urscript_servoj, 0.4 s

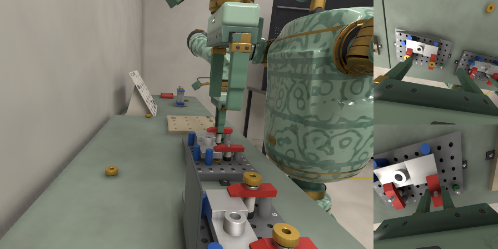R joints 106 15 -106 123 115 -89 132, 327 -24 70, 0 -1 -100, 1 -100 1, 25. L joints 118 69 -93 113 148 -127 90, 420 343 224, -1 -1 -100, 0 -100 1, 110. Torso joints 309. Base. Camera 514 703 269, -10 -96 -25, -99 9 6
servoj([1.8488, 0.2685, -1.8451, 2.1441, 2.0119, -1.5544, 2.3081]) # right
rq_move(196) # right
servoj([2.0625, 1.2083, -1.6202, 1.9749, 2.5900, -2.2164, 1.5728]) # left
rq_move(0) # left
set_torso([0.309])
set_base([0.000, 0.000, 0.0000])

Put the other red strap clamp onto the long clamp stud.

servoj([1.8316, 0.2701, -1.8343, 2.1427, 2.0089, -1.5718, 2.3163]) # right
rq_move(255) # right
servoj([2.0683, 1.2087, -1.6202, 1.9753, 2.5963, -2.2214, 1.5766]) # left
set_torso([0.308])
